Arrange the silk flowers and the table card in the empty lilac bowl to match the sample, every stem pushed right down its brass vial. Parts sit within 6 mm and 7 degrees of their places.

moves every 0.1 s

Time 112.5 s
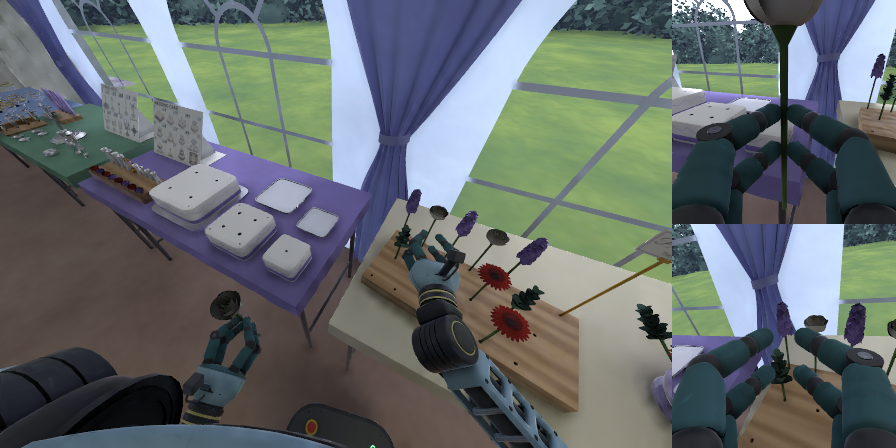C546 R552595328522513597596513477016t519484631i519516631m481516631r481484631e589613222 L452622294521494598598500479002t519509631i519491632m481491631r481510631e381577242

R505506503500502499500
R511514507500504499500
R520526513501508497500
R528536519501511496500
R534544523501513495500
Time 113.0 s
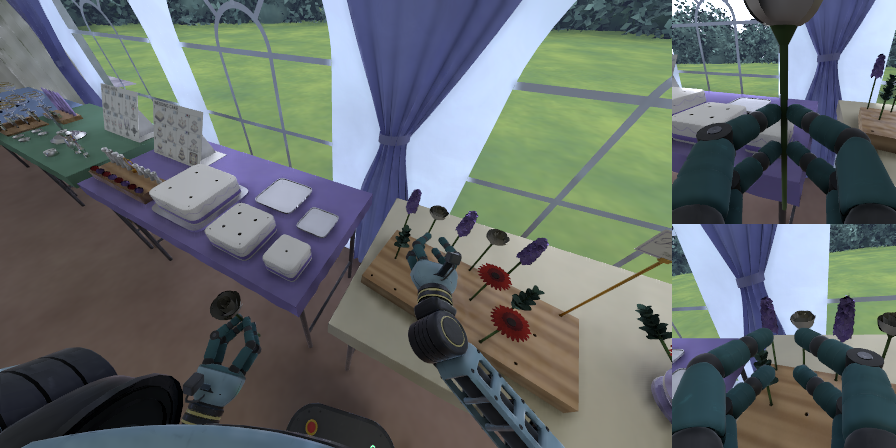C546 R557602332528512595595511470016t519484631i519516631m481516631r481484631e588613222 L452622294521494598598500479002t519509631i519491632m481491631r481510631e381577242

R537548525501514495500
R538550526501514496500
R538550525501514496500
R539550525501513496500e488502522
R539549525502513495500e488501526
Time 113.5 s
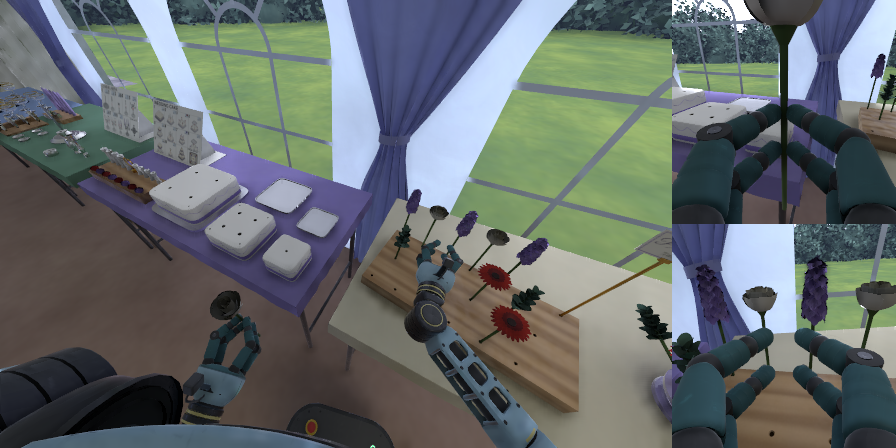C546 R574623343548507587587506452016t519484631i519516631m481516631r481484631e583615227 L452622294521494598598500479002t519509631i519491632m481491631r481510631e381577242

R539548525502513496500e487500530
R537546523502512496500e486499532
R530537519501509497500
R522527513501507498500
R513515507
